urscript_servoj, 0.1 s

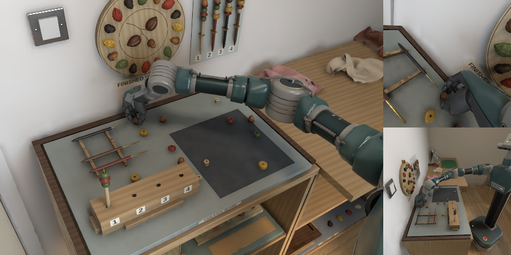R joints 80 35 -77 57 56 -63 41, 760 -257 40, 0 0 -100, 97 -25 0, 22, tips 15 28 124, 24 65 126, 6 65 125, -10 40 66, -21 39 60. Torso joints 577. Base. Camera 224 427 785, 33 -66 -67, -87 -49 5
servoj([1.3980, 0.6051, -1.3414, 1.0015, 0.9711, -1.0917, 0.7197])
rq_move(197)
set_thumb([0.015, 0.028, 0.124])
set_index([0.024, 0.065, 0.126])
set_middle([0.006, 0.065, 0.125])
set_ring([-0.010, 0.040, 0.066])
set_little([-0.021, 0.039, 0.060])
set_torso([0.577])
set_base([0.000, 0.000, 0.0000])

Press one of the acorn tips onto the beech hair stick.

servoj([1.3899, 0.6049, -1.3418, 1.0007, 0.9661, -1.0836, 0.7237])
rq_move(222)
set_thumb([0.015, 0.034, 0.124])
set_index([0.024, 0.058, 0.126])
set_middle([0.006, 0.060, 0.125])
set_little([-0.021, 0.039, 0.059])
set_base([0.000, 0.000, -0.0002])
